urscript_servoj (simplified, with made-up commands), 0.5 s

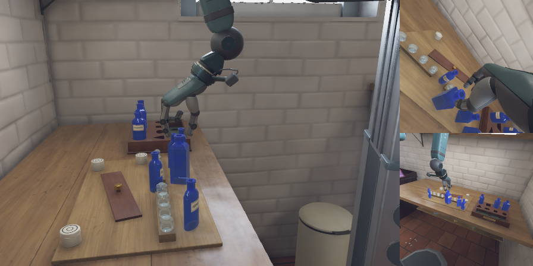R joints -17 72 126 -56 -13, 414 119 941, 6 -12 -99, 89 47 0, 21, tips 15 22 125, 16 72 125, 7 44 74. Torso joints 947. Camera 145 840 1159, 28 -92 -28, -96 -29 0
servoj([-0.3048, 1.2613, 2.1975, -0.9735, -0.2255])
rq_move(198)
set_thumb([0.015, 0.022, 0.125])
set_index([0.016, 0.072, 0.125])
set_middle([0.007, 0.044, 0.074])
set_torso([0.947])

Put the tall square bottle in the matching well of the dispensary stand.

servoj([-0.3011, 1.3113, 2.1537, -0.9800, -0.2284])
rq_move(211)
set_thumb([0.015, 0.028, 0.125])
set_index([0.015, 0.068, 0.125])
